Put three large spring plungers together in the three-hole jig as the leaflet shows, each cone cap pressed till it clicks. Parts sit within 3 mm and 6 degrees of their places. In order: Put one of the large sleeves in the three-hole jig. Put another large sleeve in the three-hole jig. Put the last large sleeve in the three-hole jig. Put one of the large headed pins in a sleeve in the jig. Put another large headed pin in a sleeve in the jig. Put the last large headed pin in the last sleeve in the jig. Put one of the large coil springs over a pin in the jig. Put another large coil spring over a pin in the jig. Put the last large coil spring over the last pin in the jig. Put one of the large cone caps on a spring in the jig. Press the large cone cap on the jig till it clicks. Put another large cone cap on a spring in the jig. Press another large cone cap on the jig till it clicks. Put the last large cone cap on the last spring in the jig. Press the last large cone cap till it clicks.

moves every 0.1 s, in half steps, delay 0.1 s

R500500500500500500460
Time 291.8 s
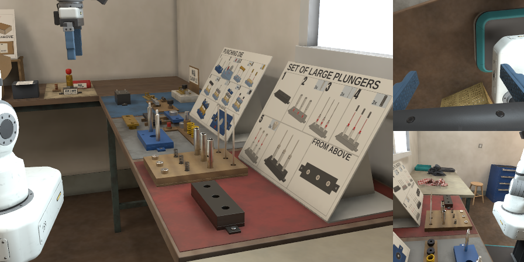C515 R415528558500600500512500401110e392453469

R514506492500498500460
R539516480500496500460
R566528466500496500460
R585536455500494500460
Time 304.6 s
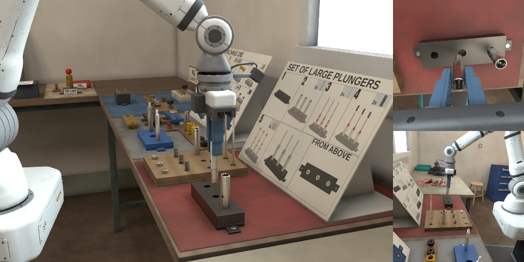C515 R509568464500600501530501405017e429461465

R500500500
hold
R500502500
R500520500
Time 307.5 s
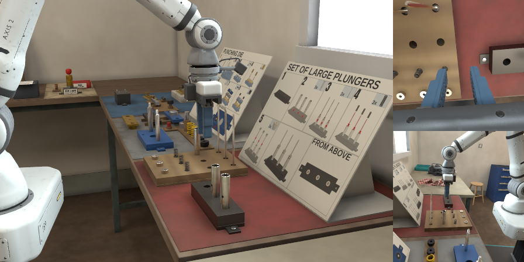C515 R503570506500600500530500405031e429462479

R484506618
R485504614
R487504596
R488502571
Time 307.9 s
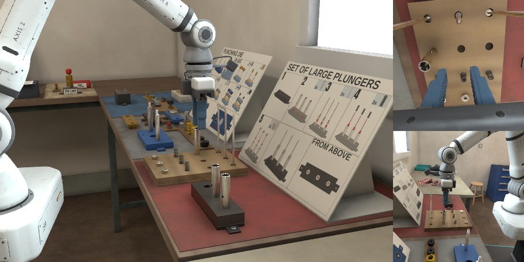C515 R500571530500600500530500405031e431465489

R494502539
hold
hold
hold
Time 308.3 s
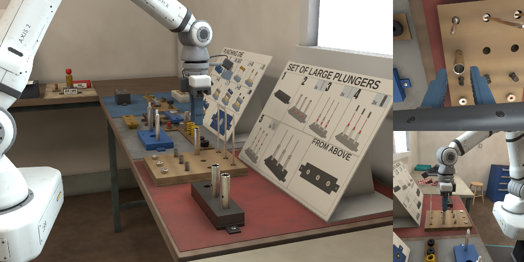C515 R499571539500600500530500405031e432466493

R500524500
R500548500
R500554500
R500540500
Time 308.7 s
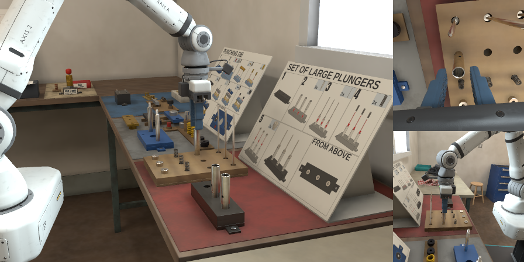C515 R499576539500600500530500405031e434468494

R500520500
R500508500
hold
R498500499500500500470
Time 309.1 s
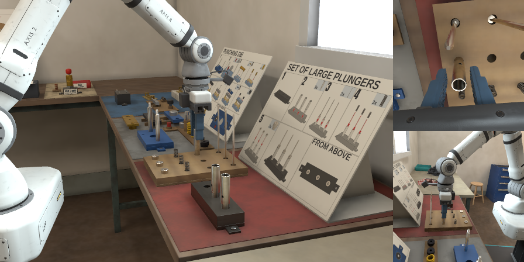C515 R499582539500600500530500405031e436469496

R500498500
hold
hold
hold
hold
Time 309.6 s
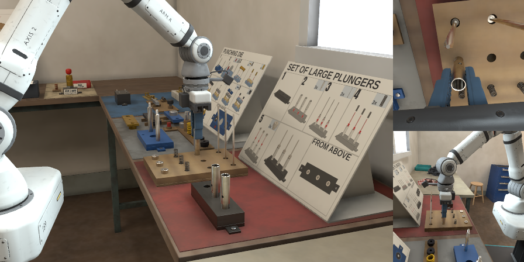C515 R499581539500600500530500405018e436469496

R500500500
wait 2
R500472500
R502446494
R502434463
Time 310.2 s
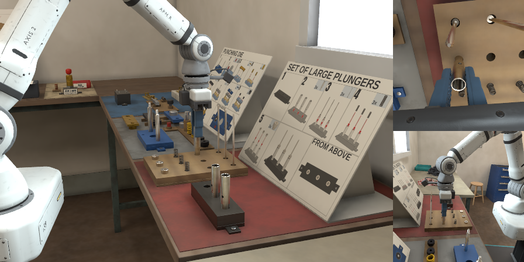C515 R499578539500600500530500405018e436469495

R506446428
R510464402
R510484390
R511496386
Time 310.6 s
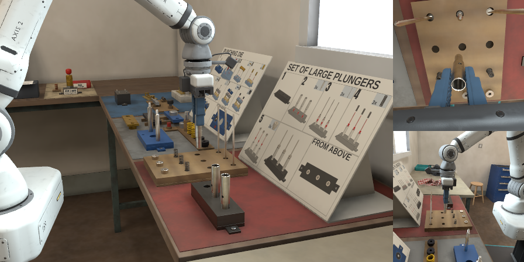C515 R500569524500600501530501405018e430463487

R512500384
R512500384
R512500384
R511498386
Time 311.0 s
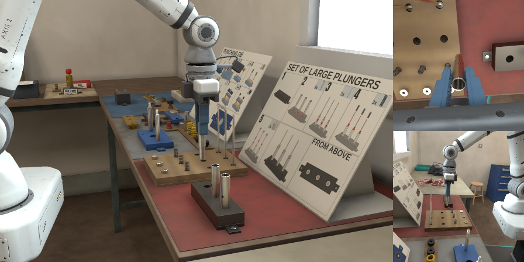C515 R502569501500600501530501405018e427461477

R510498390
R508500408
R506500431
R505500463
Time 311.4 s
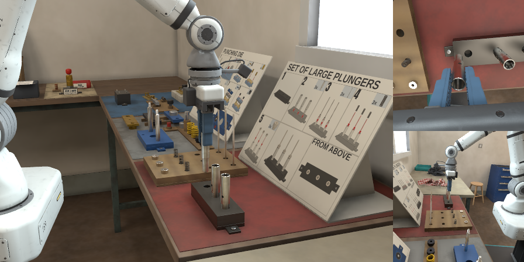C515 R504568480500600501530501405018e426460470

hold
hold
hold
R500520500
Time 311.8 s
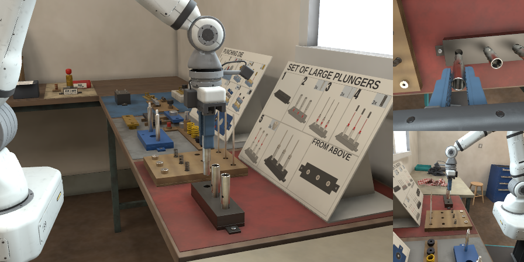C515 R505569477500600500530500405018e427460469

R500538500
R500544500
R500534500
R500532500
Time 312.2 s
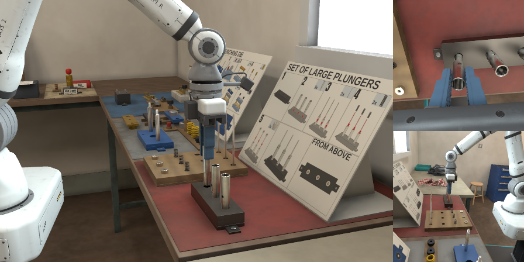C515 R505575477500600500530500405018e430461469

R500534500
R500524500
R500510500
hold
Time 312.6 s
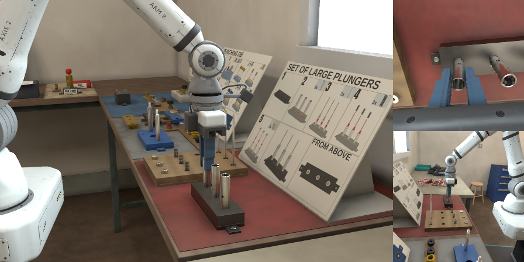C515 R505581477500600500530500405018e433463469

hold
R500500500500500500513
hold
hold
R498500499
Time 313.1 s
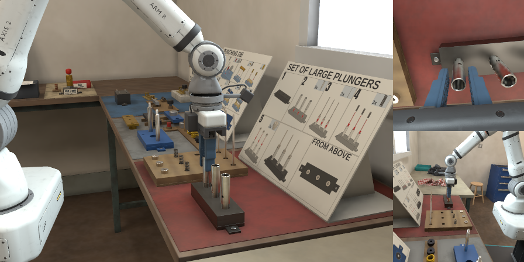C515 R505581477500600500530500405030e434463469

R498486499
R500462500
R504436512
R513424532
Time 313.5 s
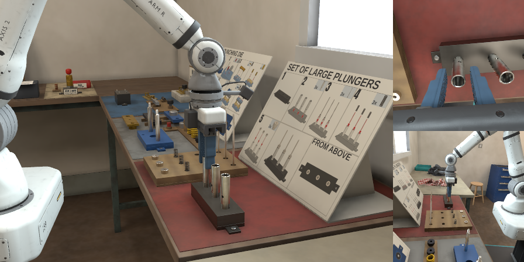C515 R505578477500600500530500405031e432462469

R524426555
R535442576
R538456590
R541464597
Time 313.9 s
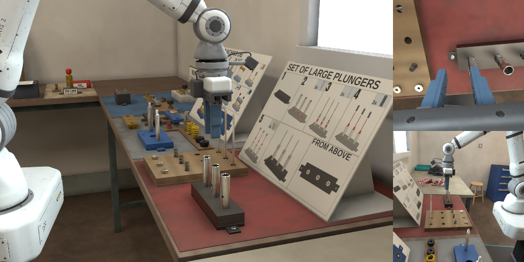C515 R509563487500600500530500405031e428461472

R541468597500498500490
R542476598
R537486587
R529496570
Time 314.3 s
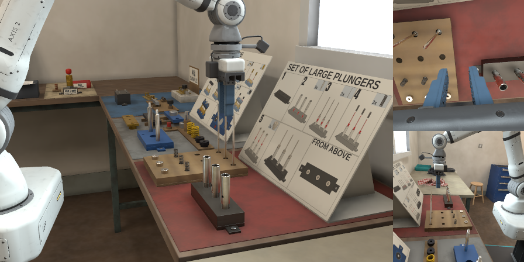C515 R517557507500600499530500405023e435465479

R517500544
R509500520
hold
hold
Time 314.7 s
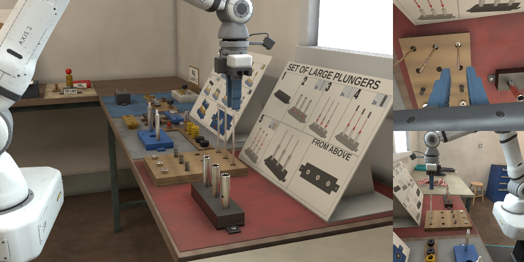C515 R522556517500600500531500405021e440468484

R500500500
R500510500
R500526500
R500542500
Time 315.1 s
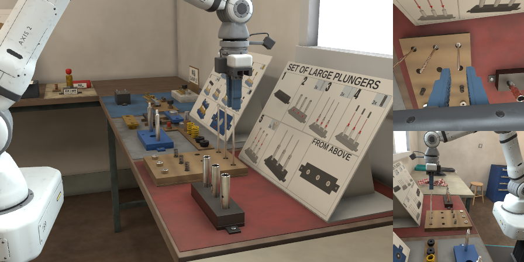C515 R522557517500600500531500405021e440468484

R500550500
R500546500
R498536499
R500520500
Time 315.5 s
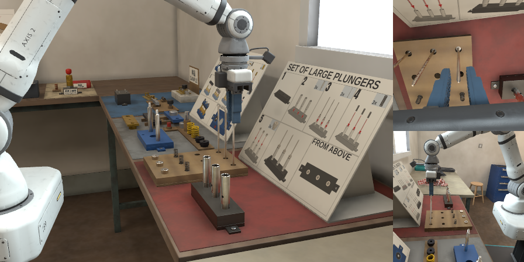C515 R522566517500600500531500405021e443470485

R500508500
hold
hold
R500498500500500500480
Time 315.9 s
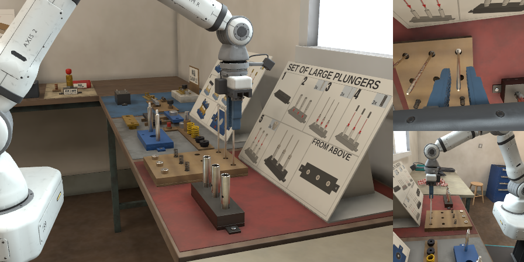C515 R522569517500600500531500405021e444471486

hold
hold
hold
hold
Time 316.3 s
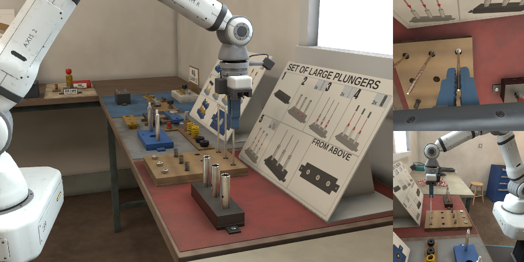C515 R522569517500600500531500405005e444471486

hold
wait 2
R500474500
R499448494
R495428471
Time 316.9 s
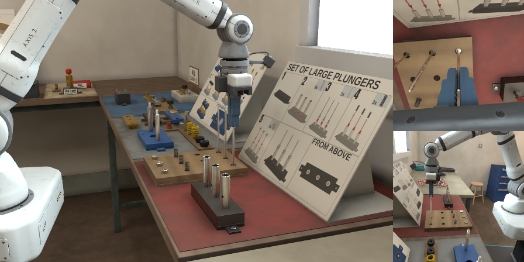C515 R522566517500600500531500405004e443470485

R491430442
R490440415
R487456402
R488466395
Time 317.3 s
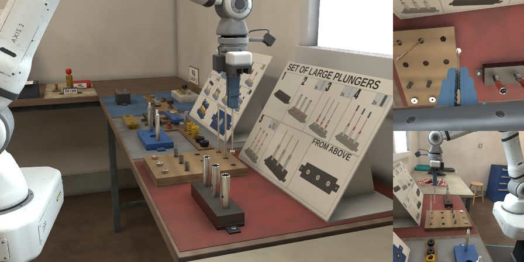C515 R520553504500600500531500405004e437465479

R486468394
R486466394
R486466394
R488470393
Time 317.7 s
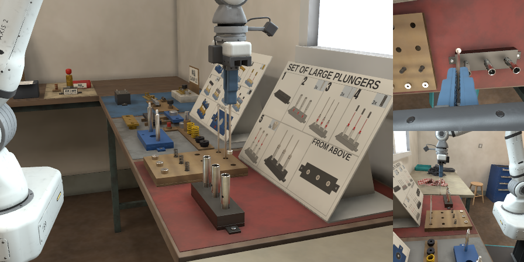C515 R517546483500600500531500405004e430461471

R488474393
R488478393
R488484395
R489492413
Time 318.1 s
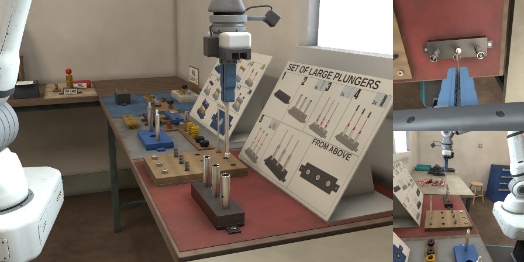C515 R515541461500600500531500405004e425459464

R491496435
R495498466
R499500487
hold
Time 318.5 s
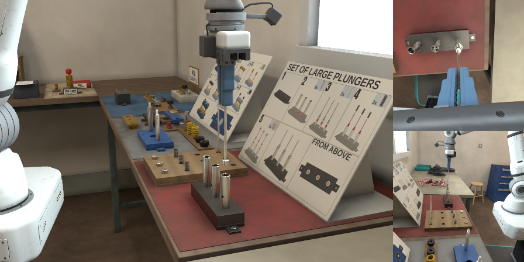C515 R513540449500600500531500405004e424459461

R500500500500502500500
hold
hold
R499516502
R499534502
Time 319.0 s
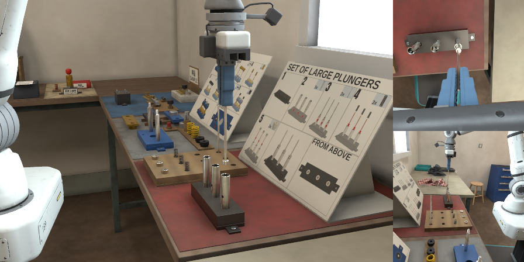C515 R513540449500600500530500405004e424459461

R502542501
R502540501
R500550500
R498564499
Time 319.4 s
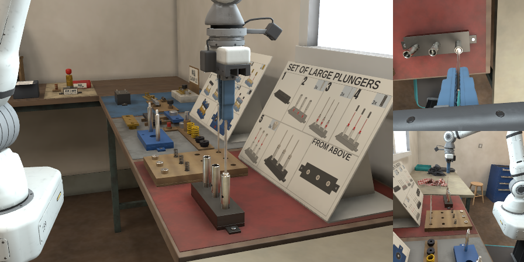C515 R514548449500600500530500405004e426460460

R500560500
R500542500
hold
R498506499
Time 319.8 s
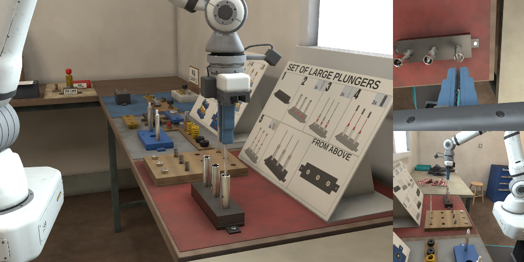C515 R514559450500600500530500405004e430461460

hold
hold
R500500500500500500516
hold
hold
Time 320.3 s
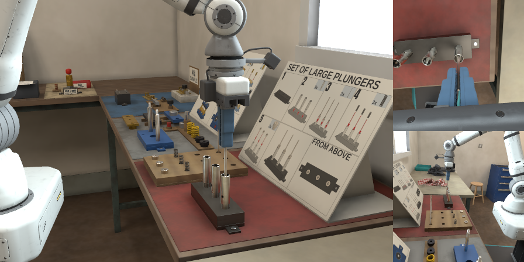C515 R513560449500600500530500405004e430461460

hold
hold
hold
R503498502
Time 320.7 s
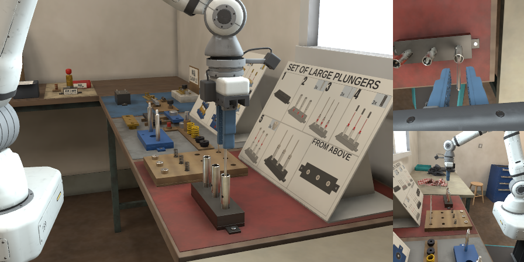C515 R513560449500600500530500405020e430461460

R526492512
R545486526
R542486560
R524490593
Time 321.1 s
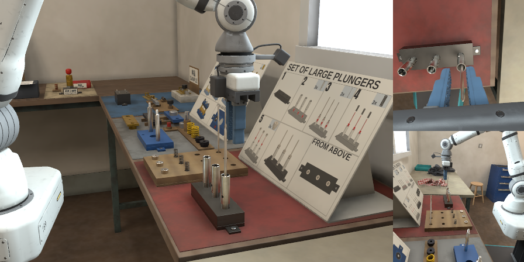C515 R519558453500600500530500405020e433462460

R505494615
R496498618
R493498616
R492498618
